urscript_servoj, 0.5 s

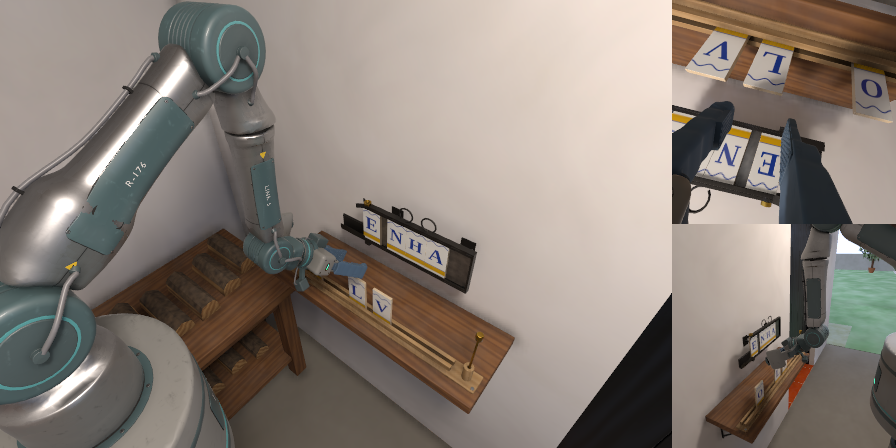R joints -14 55 130 10 -55 2, 575 100 170, 77 5 -64, -6 100 1, 60. Torso joints 382. Camera 162 -441 840, 46 62 -64, 76 -64 -7
servoj([-0.2440, 0.9639, 2.2649, 0.1692, -0.9627, 0.0262])
rq_move(84)
set_torso([0.382])

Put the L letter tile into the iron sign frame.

servoj([-0.2219, 1.1653, 2.2622, 0.1379, -1.1558, 0.0542])
